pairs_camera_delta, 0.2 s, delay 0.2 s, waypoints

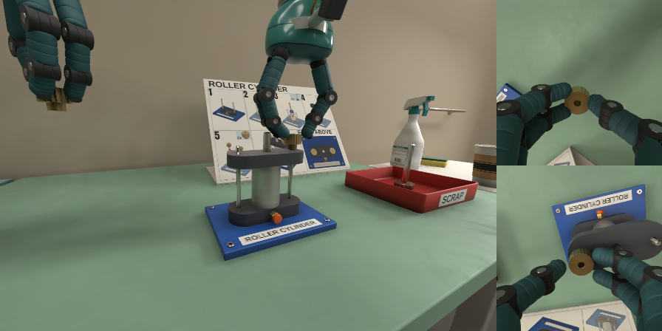R 66 -55 261, -1 97 23, -97 5 -22, 25, tips 0 -22 146, 12 21 146, -12 21 146. L -200 -82 183, -1 98 21, -88 -10 46, 14, tips 0 16 145, 12 -15 146, -12 -15 146. Base. Head 1 13. Camera 141, 0 -98 -22

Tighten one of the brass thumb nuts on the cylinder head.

R: position x=+0 y=+0 z=-1 rotation rx=+0.2 ry=-51.8 rz=-12.2 grip=-1 thumb thumb_x=+0 thumb_y=+0 thumb_z=+0 index index_x=+0 index_y=-1 index_z=+0 middle middle_x=+0 middle_y=+0 middle_z=+0 | L: position x=+0 y=+0 z=+0 rotation rx=-0.1 ry=+0.2 rz=+0.0 grip=-14 thumb thumb_x=+0 thumb_y=-19 thumb_z=-9 index index_x=+0 index_y=+12 index_z=-4 middle middle_x=+0 middle_y=+18 middle_z=-8 | base forward=+0 left=+0 turn_left=+0.0
